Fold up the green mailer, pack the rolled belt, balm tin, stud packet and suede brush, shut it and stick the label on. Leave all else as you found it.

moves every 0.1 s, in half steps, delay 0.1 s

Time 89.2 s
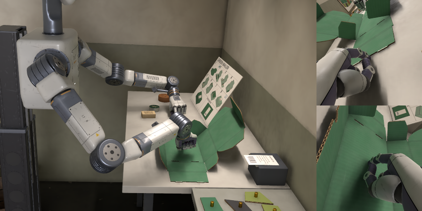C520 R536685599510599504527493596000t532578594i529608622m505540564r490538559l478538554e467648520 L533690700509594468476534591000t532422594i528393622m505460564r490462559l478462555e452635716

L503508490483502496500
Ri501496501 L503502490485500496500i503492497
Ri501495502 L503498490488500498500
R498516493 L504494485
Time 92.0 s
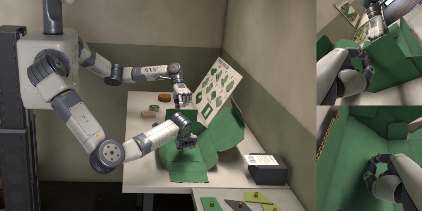C520 R536685598510599504526494596000t532578594i529610621m505540564r490538559l478538555e467648520 L535660659508594467476534591000t532422594i528394622m505460564r490462559l478462555e451636717

L502502494i501496499
Li501495499
L502500517i501494498
L500496544
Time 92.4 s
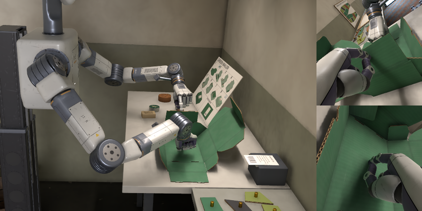C520 R536685598510599504526494596000t532578594i529610621m505540564r490538559l478538554e467648520 L535660658508594467476534591000t532422594i529391622m505460564r490462559l478462555e451636716

L499500574i500495498
L498510591
L498524597
L498536597
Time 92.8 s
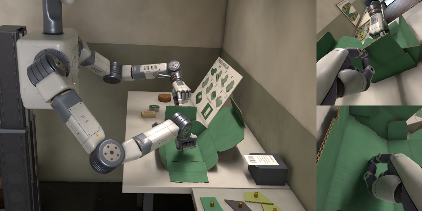C520 R536685598510599504526494596000t532578594i528610621m505540564r490538559l478538554e467648520 L534660672509594466476535591000t532422594i529386620m505460564r490462559l478462555e449634720

L498546594502500501500i500502501
Ri500495502 L498550594506500502500i500503501
L500534585513500503500
L500508575517500504500i500503501
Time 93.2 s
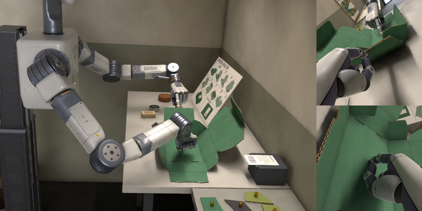C520 R536685598510599504526494596000t532578594i529610621m505540564r490538559l478538554e467648520 L533669691508595468476533591000t532422594i529388621m505460564r490462559l478462555e447633722

L500490554515500504500
hold
L501500508
L503504500502500501500
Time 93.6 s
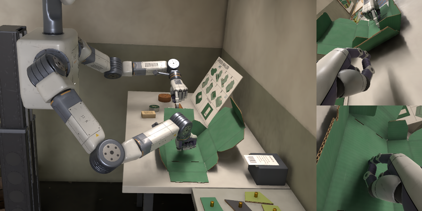C520 R536685598510599504526494596000t532578594i529610622m505540564r490538559l478538554e467648520 L533668701506597476475525594000t532422594i529390622m505460564r490462559l478462555e448629724

hold
R498512496 L504496493
R498492496 L503466461506498499500e493490512
R497474487494502501500 L506436423508496499500
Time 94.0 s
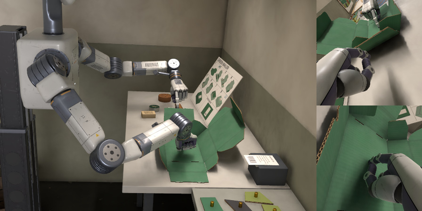C520 R536685598510599504526494596000t532578594i528610621m505540564r490538559l478538554e467648520 L533667700506597477475524594000t532422594i529390622m505460564r490462559l478462555e448629724

R487468446503514497500 L509434388514494499500
R477476399511526493500i500502499 L510458374517492498500
R468488368518534491500i500504498 L512490362520490498500
R463490369520536491500 L515516362518490497500
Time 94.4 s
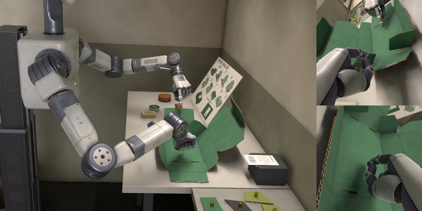C520 R533680585513599506537490592000t532578594i528606623m505540564r490538559l478538554e461648510 L535657678508599487471514595000t532422594i529390622m505460564r490462559l478462555e449628724

R448496377522540489500 L512540368517490498500
R432500390522542489500i500501500 L508550377514492499500
R418506410520540488500e357464416 L496558394
R415506430520538488500 L490562411
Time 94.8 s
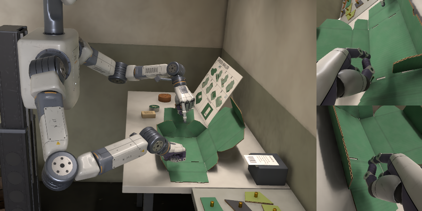C520 R522679562523596515559473576000t532578594i529610621m505540564r490538559l478538554e436645489 L537665652509600499465504594000t532422594i529390622m505460564r490462559l478462555e456633715

R415508446519536490500 L487568427
R416510452520536491500 L490568440
R417510450520536491500e344502520 L491564451
R427514485518532491500e356536563 L494560467e497520482
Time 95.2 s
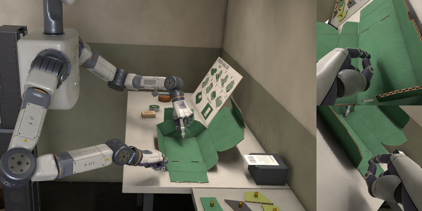C520 R506680551535591521573459554000t532578594i529610622m505540564r490538559l478538555e408640481 L535678638509600499465504594000t532422594i529390622m505460564r490462559l478462555e458639707

R450518542512524492500e393580612 L495552483
R481520580507514495500 L500536500
R508522579 L500520503i500499499
R529512550499502504500
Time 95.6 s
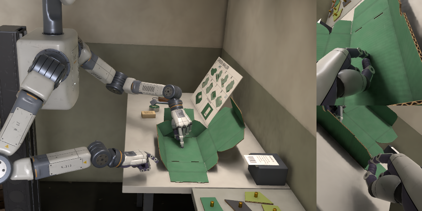C520 R497683559543587523578452540000t532578594i529610622m505540564r490538559l478538554e386651498 L534685635510600498465505594000t532422594i529388621m505460564r490462559l478462555e457643704

R540496520498500512500 L501512498504498501500i499503501
R551474511496498520500 Li499504502
R561462517492496529500
R560456534491498534500 Li499505502
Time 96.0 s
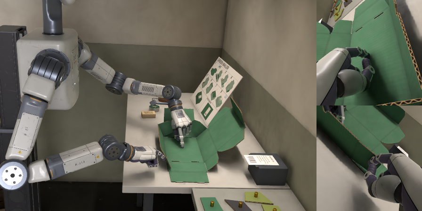C520 R505681564534592521582460541000t532578594i528608622m505540564r490538559l478538554e395660506 L534686635510599497465506593000t532422594i529388620m505460564r490462559l478462555e456643705

R548458552489498535500i501502499
R528462567489498532500i501503499 Li499505502
R506472575489498530500i501504498 Li498505502
R485486575490500525500 Li498506502
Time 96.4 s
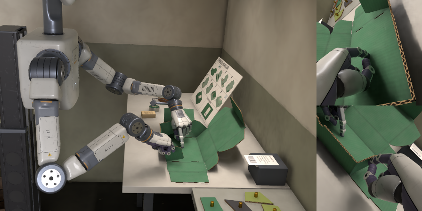C520 R513674574512598514588483544000t532578594i528608622m505540564r490538559l478538555e422665512 L534686635510599497465506593000t532422594i530388620m505460564r490462559l478462555e456643705

R472500572491500524500i502503498
R465512559492500519500 L500512503506500502500
R466520542493498515500i502501500 Li498507503
R477518522495498509500
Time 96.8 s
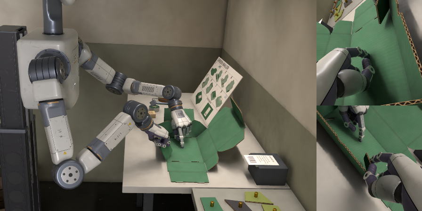C520 R506674587497600508590499545000t532578594i529612620m505540564r490538559l478538554e434667523 L534686635510599497465506593000t532422594i529388620m505460564r490462559l478462555e456643704

Ri501500500 L500512503i498508503
Ri500498501
R503502500502500501500
R513492490503500497500 Li499508503
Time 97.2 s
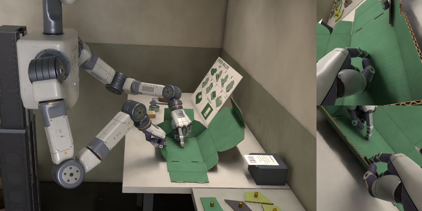C520 R504676589495600507589502545000t532578594i530612620m505540564r490538559l478538555e433668525 L534686635510599497465506593000t532422594i529389621m505460564r490462559l478462555e456643704

R530476473505500491500i499498501
R539458459506500487500i499497501 Li499509503
R535450454507500485500
R527444457506500487500i500499500
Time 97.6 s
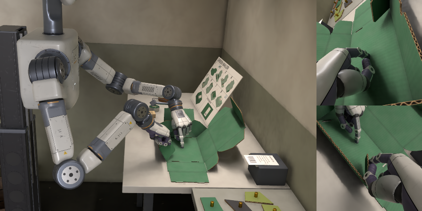C520 R509670584501599510589495545000t532578594i529610621m505540564r490538559l478538554e435667522 L534686635510599497465507593000t532422594i529389621m505460564r490462559l478462555e456643704

R519440464504500488500e514488483 Li498509503
R537456461504498493500i500501500 Li498509503
R569490450501494498500
R596516439500492500500 Li498510503
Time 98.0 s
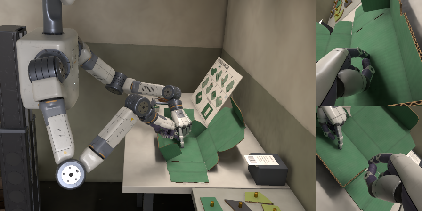C520 R515660575508599513588487545000t532578594i529610621m505540564r490538559l478538554e438664518 L534686634510599497465507593000t532422594i529389621m505460564r490462559l478462555e456643704

R606524434500490500500
R607524435500490500500
R607524435500490500500
R605526438500486500500 Li499510503
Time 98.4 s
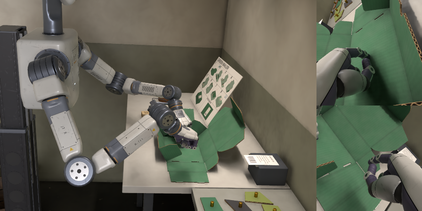C520 R536664562506599514585488552000t532578594i529610622m505540564r490538559l478538554e447658513 L534685634510599497465507593000t532422594i528390621m505460564r490462559l478462555e456643704

R605530438500480500500
R600536447500470503500e574456514
R591542461500462503500
R581546483500456503500
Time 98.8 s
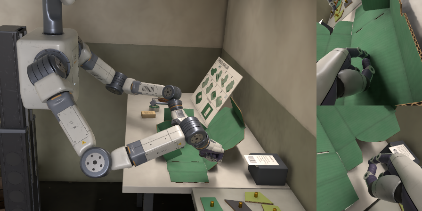C520 R556670551502599515575489565000t532578594i529610622m505540564r490538559l478538554e460650512 L534685634510599497465507593000t532422594i529390621m505460564r490462559l478462555e456643704

R566552518502454501500
R549556548502456501500
R523550557500468500500
R498536547497484500500
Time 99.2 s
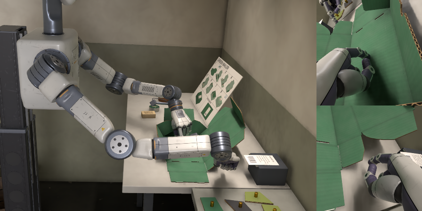C520 R567680555496599516552488585000t532578594i529610622m505540564r490538559l478538555e478638523 L534685634510599497465507593000t532422594i529390621m505460564r490462559l478462555e456643704

R474516525500496500500
R464496506502500501500 Li498511504
R454480496506502502500
R445476501507502504500
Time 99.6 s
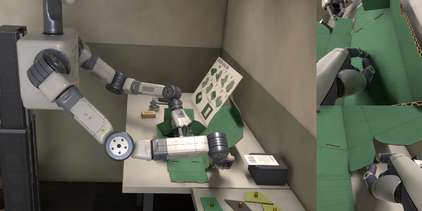C520 R562682560495599516549488586000t532578594i528610621m505540564r490538559l478538555e476640525 L534685634510599497465507593000t532422594i529390621m505460564r490462559l478462555e456643704

R439478515509502502500
R439482530510500500500
R446488547511500499500
R459496560511502499500i501500500
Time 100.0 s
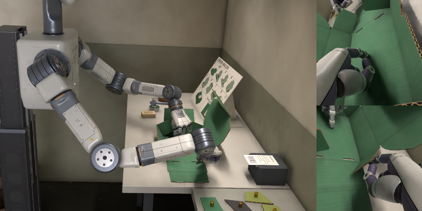C520 R550677564495597522550483585000t532578594i528610622m505540564r490538559l478538554e466649519 L534685634510599497465507593000t532422594i529390622m505460564r490462559l478462555e456643704

R477504572508502499500
R494512577507502498500i502500499
R510522573504504495500
R521530563501504496500
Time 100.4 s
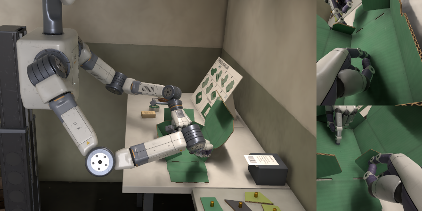C520 R546678578497596528551478583000t532578594i529608622m505540564r490538559l478538554e461654523 L534685634510599497465507593000t532422594i529390622m505460564r490462559l478462555e456643704

R525532546499504494500
R523530532498504496500i501502500
R516520515i500502500 Li498511503
Ri500501500
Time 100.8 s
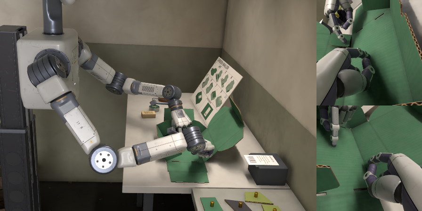C520 R550683587501596527553476581000t532578594i530610621m505540564r490538559l478538555e462656530 L534685634510599497465507593000t532422594i529390622m505460564r490462559l478462555e456643704

Ri499500500
R500500497
R491482482502498501500
R478458464502496504500i499500500
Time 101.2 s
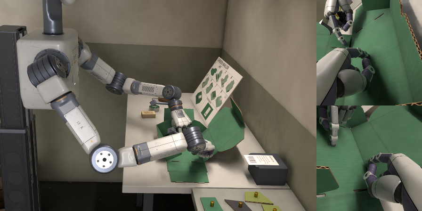C520 R550683587501596527553476581000t532578594i530610621m505540564r490538559l478538555e463656531 L534685634510599497465507593000t532422594i529390621m505460564r490462559l478462555e456643704

R478440451501496506500
R484434450499496507500
R493428458
R498430465497498503500
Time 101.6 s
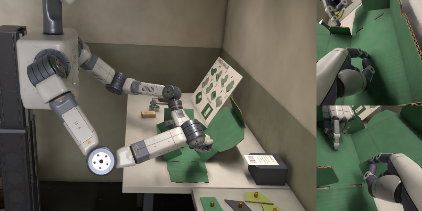C520 R546671577497596528552478583000t532578594i529610621m505540564r490538559l478538555e462654524 L534685634510599497465507593000t532422594i528390621m505460564r490462559l478462555e456643704

R499452479
R502480491
Li499511503
hold
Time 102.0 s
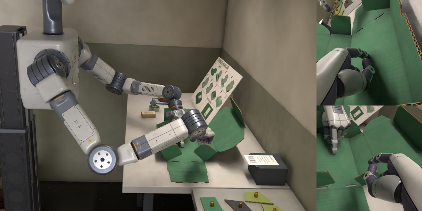C520 R545663573497596527551479583000t532578594i529610621m505540564r490538559l478538554e464651520 L534685634510599497465507593000t532422594i528390621m505460564r490462559l478462555e456643704

hold
hold
hold
R497514459486488501500
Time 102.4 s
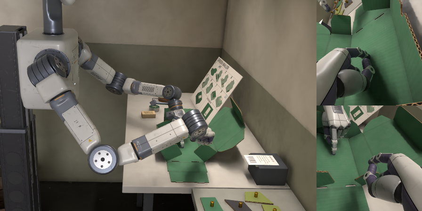C520 R545663573496596527551479583000t532578594i529610621m505540564r490538559l478538555e464650520 L534685634510599497465507593000t532422594i529390621m505460564r490462559l478462555e456643704

R493528417470476502500
R493534388462472500500
R490536389460472501500
R489534390460470501500
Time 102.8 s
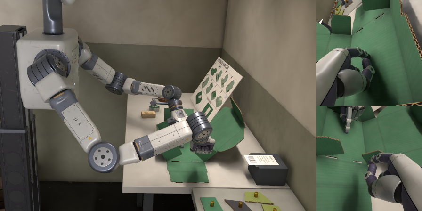C520 R544668557494600507538496592000t532578594i529610621m505540564r490538559l478538555e465646513 L534685634510599497465507593000t532422594i529390621m505460564r490462559l478462555e456643704

R491536394462470502500
R492538403466474501500
R493542417469478500500
R495540452480486499500
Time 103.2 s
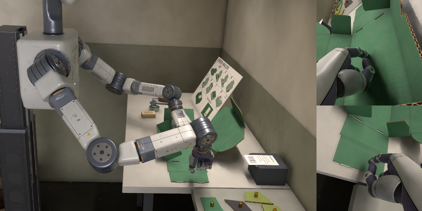C520 R541675535495598481520520596000t532578594i529610621m505540564r490538559l478538554e466639505 L534685634510599497465507593000t532422594i529390621m505460564r490462559l478462555e456643704

R498536483
R501524508
R502514517
R502510517
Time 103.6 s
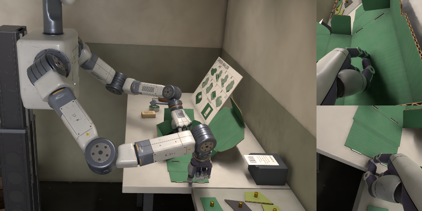C520 R541681531496597474516526595000t532578594i529610621m505540564r490538559l478538555e465639504 L534685634510599497465507593000t532422594i529390621m505460564r490462559l478462555e456643704

R500514513502500501500 L499514504
R499520507511500499500 L500514503
R500526503524500496500i501503499 L502514501
R500530497532500495500 Li499510504
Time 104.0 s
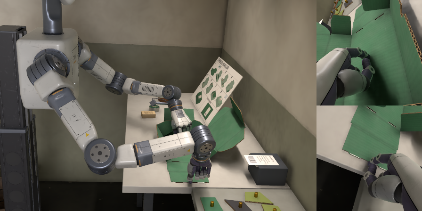C520 R541682533497598481516519597000t532578594i528606622m505540564r490538559l478538554e464640505 L534685634510599497465507593000t532422594i528391621m505460564r490462559l478462555e456643704

R499534494537500496500
R500534497538500495500i501507498
R500534500536500494500i502508498
R500534503536500494500
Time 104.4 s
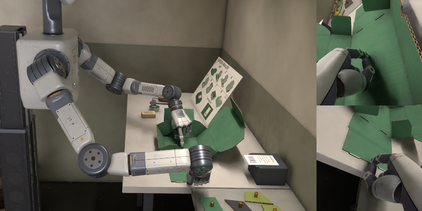C520 R541686533502600508516492598000t532578594i528605623m505540564r490538559l478538555e460644504 L534685634510599497465507593000t532422594i528392623m505460564r490462559l478462555e456643704

R501534506535500495500i502508497
R501530508532500495500i502509496
R502524510528500497500i502509496
R502516510524500496500 Li500507502
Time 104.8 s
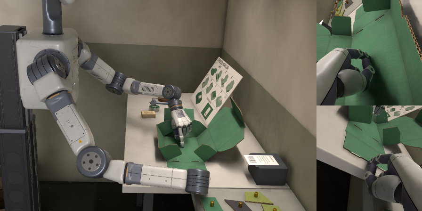C520 R541690533506594533516467593000t532578594i528607622m505540564r490538559l478538555e459646506 L534685634510599497465507593000t532422594i528393623m505460564r490462559l478462555e456643704

R502508510518498497500i502509496
R502502510514500499500i501509496 Li500506501
R504498508511500499500 Li500505501
R502494507 L499518504i500505501
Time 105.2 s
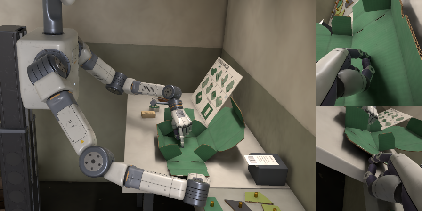C520 R541691535507589545515455588000t532578594i530615619m505540564r490538559l478538555e461647509 L534685634510599496465507593000t532422594i528393623m505460564r490462559l478462555e456643704

R502488510 L498516506i500503500
R501472514497500500500i500501499
R501454521494500501500i500501500 Li500503501
R500432531493500502500i500499500 Li500505502
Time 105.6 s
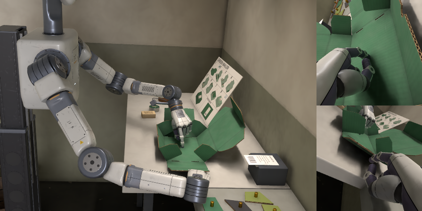C520 R541687537507589545514454588000t532578594i530615619m505540564r490538559l478538554e460648509 L534685635510599497465507593000t532422594i529391621m505460564r490462559l478462555e456643704

R500426538493500502500 Li500506502
R500450528494500501500i500498501 Li500505502
R500482513
Ri500499501
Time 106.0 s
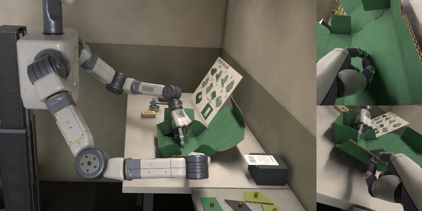C520 R540675543507591541515458590000t532578594i529613620m505540564r490538559l478538554e458648507 L534685635510599497465507593000t532422594i529391621m505460564r490462559l478462555e456643704

Ri500498501 Li501504502
Ri500498501
hold
hold
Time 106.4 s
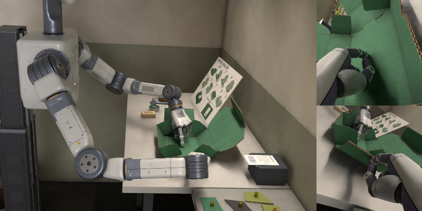C520 R540675543507591542515458589000t532578594i528610622m505540564r490538559l478538555e458648507 L534685635510599497465507593000t532422594i529391622m505460564r490462559l478462555e456643705

hold
R501476527493500502500i501501499 Li500504501
R499450551487500503500
R498440568486500501500 Li500503501
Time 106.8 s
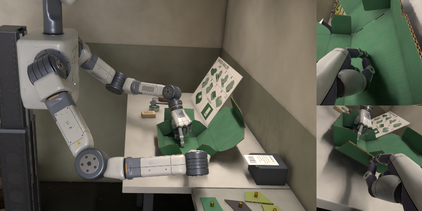C520 R540672546506592540515460590000t532578594i529609622m505540564r490538559l478538555e458648507 L534685635510599497465507593000t532422594i529391622m505460564r490462559l478462555e456643705

R499450571489500501500
R500462572 L499514502
R500472570499500502500i500502499 L499514502
R498482568
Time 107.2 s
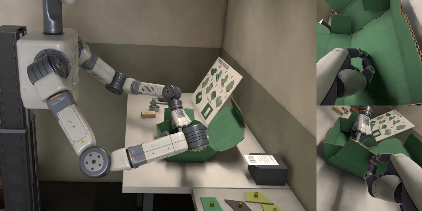C520 R539662560506594533515466593000t532578594i529609622m505540564r490538559l478538555e460648510 L534685635510599497465507593000t532422594i529390621m505460564r490462559l478462555e456643705

R500488567i500503499
R501494562i500502499 Li500504501
R500500554i500502499
R501502534i500502499
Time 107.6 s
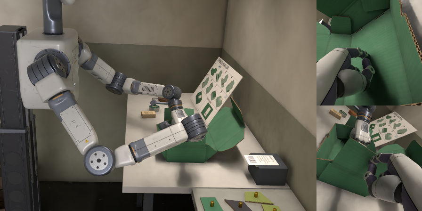C520 R539660573505594533515466593000t532578594i529609621m505540564r490538559l478538555e462650515 L534685635510599497465507593000t532422594i529390621m505460564r490462559l478462555e456643705

Ri500503499
R502502501
R502502494
R503498471i500501500
